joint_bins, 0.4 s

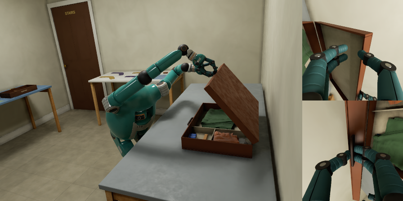R joints 161 8 -67 32 -97 71 33, 594 268 1204, 65 45 -61, -53 -30 -79, 1, tips 0 -9 145, 12 10 146, -12 9 146. L joints 125 143 -62 143 -128 60 71, 441 482 1152, 91 41 -10, 10 3 99, 21, tips 0 19 145, 12 -19 147, -12 -18 147. Torso joints 312. Base. Camera 1458 -863 1506, -77 55 -31, 61 79 -10

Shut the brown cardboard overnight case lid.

128 128 128 128 128 128 128 0 128 128 128 128 128 128 128 128 128 143 121 142 89 202 169 66 42 128 128 128 128 128 128 128 128 128 128 128 128 128
